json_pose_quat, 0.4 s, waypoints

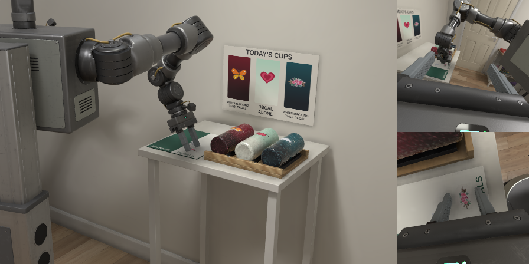R 478 -364 13, -14 -45 -88, -95 30 0, 48. L 482 95 343, -20 -98 -7, -98 20 2, 110. Base. Camera -1192 -873 640, 91 27 -31, 28 -96 1
{"right": {"position": [0.478, -0.364, 0.013], "rotation": [0.195, 0.574, -0.783, 0.143], "gripper": 0.048}, "left": {"position": [0.482, 0.095, 0.343], "rotation": [0.533, 0.469, -0.561, 0.425], "gripper": 0.110}, "base": [0.000, 0.000, 0.000]}

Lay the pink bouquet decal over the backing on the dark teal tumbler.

{"right": {"rotation": [0.196, 0.573, -0.782, 0.144], "gripper": 0.035}, "left": {"position": [0.482, 0.095, 0.342]}, "base": [-0.001, 0.000, 0.000]}
